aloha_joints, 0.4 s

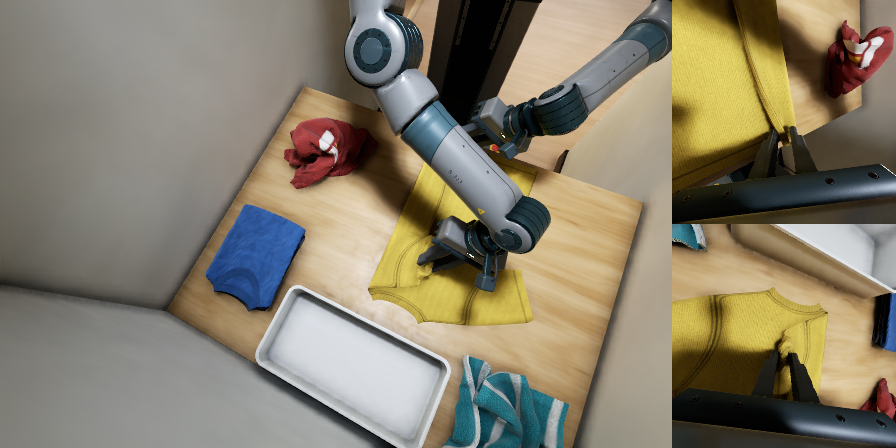R joints 46 -9 -80 49 27 -90 70, 590 25 27, 15 -39 -91, -14 -92 38, 22. L joints -11 17 -30 110 44 -77 22, 284 9 30, -9 -61 -79, -12 -78 61, 22. Torso joints 931. Camera 789 -23 812, -27 -21 -94, -31 94 -12
[-0.185, 0.295, -0.530, 1.925, 0.759, -1.341, 0.376, 0.17, 0.800, -0.161, -1.399, 0.850, 0.469, -1.577, 1.215, 0.17, 0.931]

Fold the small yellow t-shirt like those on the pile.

[-0.182, 0.298, -0.535, 1.976, 0.729, -1.384, 0.419, 0.25, 0.814, -0.123, -1.407, 0.943, 0.498, -1.603, 1.243, 0.24, 0.930]
